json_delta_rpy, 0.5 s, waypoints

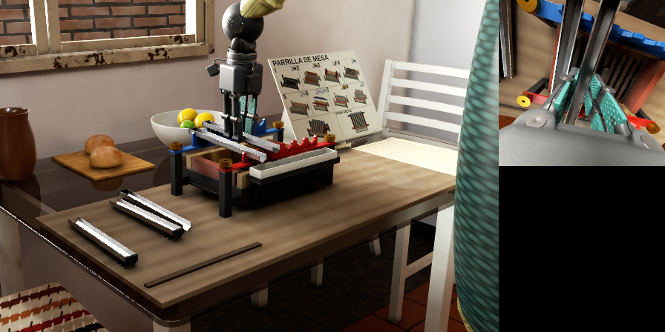R 790 -223 188, 4 0 -100, -12 -99 0, 22. Base. Camera -75 756 515, 62 -73 -30, -76 -65 2

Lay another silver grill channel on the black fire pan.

{"arm": {"position": {"x": -0.4, "y": 0.4, "z": -12.5}, "rotation": {"roll": -0.6, "pitch": -0.6, "yaw": 0.0}, "grip": 0.00}, "base": {"forward": -0.3, "left": 0.1, "turn_left": 0.0}}
